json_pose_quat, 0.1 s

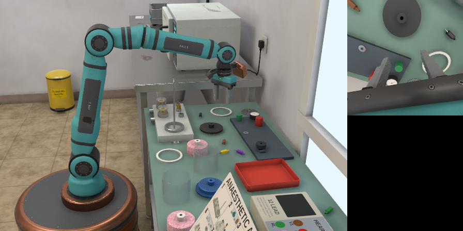R 706 160 139, 0 0 -100, -79 62 0, 62. Base. Camera 685 -1605 849, -11 90 -41, 99 11 -1
{"arm": {"position": [0.706, 0.160, 0.139], "rotation": [0.002, 0.437, -0.899, -0.001], "gripper": 0.062}, "base": [0.000, 0.000, 0.000]}

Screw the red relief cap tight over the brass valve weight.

{"arm": {"position": [0.784, 0.157, 0.133], "rotation": [0.000, 0.608, -0.794, 0.000]}}
